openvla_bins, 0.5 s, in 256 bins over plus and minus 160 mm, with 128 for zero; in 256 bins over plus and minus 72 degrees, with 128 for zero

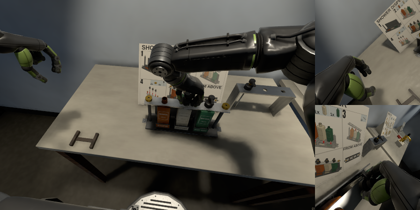R 111 -20 528, 1 64 76, 96 -21 16, 23, tips 12 27 124, 22 66 126, 3 64 125, -13 59 121, -27 61 110. L -329 -96 420, 0 64 77, -29 74 -61, 33, tips 15 -23 125, 23 -71 125, 7 -71 125, -10 -40 66, -21 -39 59. Base. Head 7 50. Camera 570, 0 -64 -77

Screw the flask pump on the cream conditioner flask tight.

128 129 128 128 127 127 21 128 123 130 128 132 129 127 129 129 128 128 128 128 128 128 128 128 128 128 128 128 87 128 128 128 128 128 128 128 128 128 128 128 128 128 128 128 128 128 128 128 128
